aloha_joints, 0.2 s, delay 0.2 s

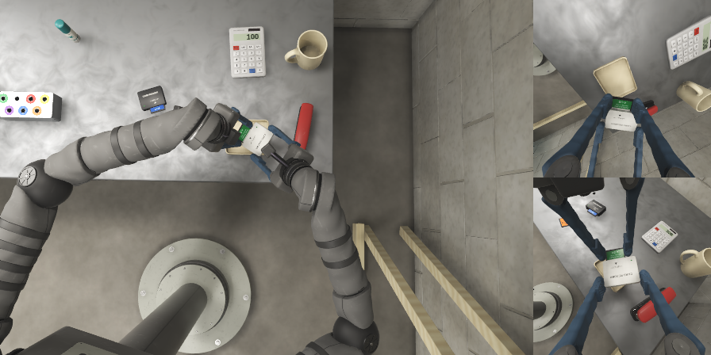R joints 57 42 -48 95 -126 83 -64, 645 -151 132, 36 54 -76, 93 -25 26, 68. L joints 80 4 -72 66 -141 101 101, 656 -78 133, 21 -23 -95, 93 -24 26, 39. Camera 489 -200 1102, 8 2 -100, 31 -95 0
[1.396, 0.077, -1.249, 1.145, -2.467, 1.764, 1.756, 0.32, 0.997, 0.732, -0.843, 1.656, -2.200, 1.445, -1.112, 0.55]

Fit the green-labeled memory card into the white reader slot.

[1.396, 0.080, -1.249, 1.148, -2.467, 1.765, 1.756, 0.40, 0.997, 0.732, -0.843, 1.656, -2.200, 1.445, -1.111, 0.47]
